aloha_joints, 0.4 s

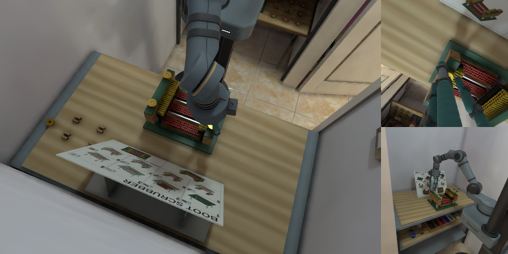R joints 1 -22 34 81 -11 86 -77, 551 191 160, -19 16 -97, 91 -35 -23, 46. Torso joints 759. Base. Camera 887 208 838, -40 -11 -91, -37 93 5
[0.022, -0.380, 0.595, 1.417, -0.200, 1.492, -1.348, 0.36, 0.759, 0.000, 0.000, 0.000]

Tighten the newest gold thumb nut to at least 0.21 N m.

[-0.018, -0.462, 0.507, 1.550, -0.324, 1.307, -1.262, 0.36, 0.759, 0.000, 0.000, 0.000]
